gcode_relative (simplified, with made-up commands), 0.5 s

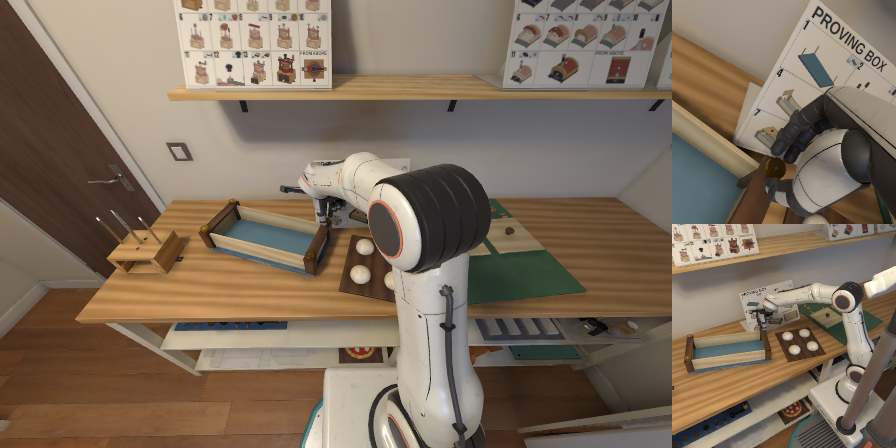R 681 198 1015, -1 -1 -100, 98 -21 -1, 30, tips 21 41 177, 34 92 178, 9 92 178, -14 57 94, -30 55 84. Base. Head 0 44. Camera 24 157 1615, 72 0 -70, 0 -100 0

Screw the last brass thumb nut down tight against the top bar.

G91 G1 X1.2 Y-0.6 Z-6.0 A0.1 B0.3 C13.3 S7.3
M100 (thumb) 0.7 4.8 -0.4
M100 (index) 0.2 -3.1 0.1
M100 (middle) 0.0 -7.4 -0.3
